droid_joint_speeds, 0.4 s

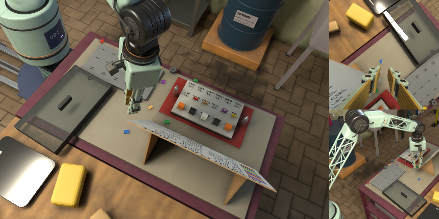R joints 21 35 86 -7 62 -61, 781 -332 1028, -8 -9 -99, -69 72 -1, 26. Torso joints 26. Base. Camera 1022 -716 1800, -16 47 -87, 89 44 8

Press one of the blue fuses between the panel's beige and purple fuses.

[0.18, 0.10, 0.22, 0.25, -0.41, -0.05, 0.85, 0.000, 0.000, 0.000, 0.000]
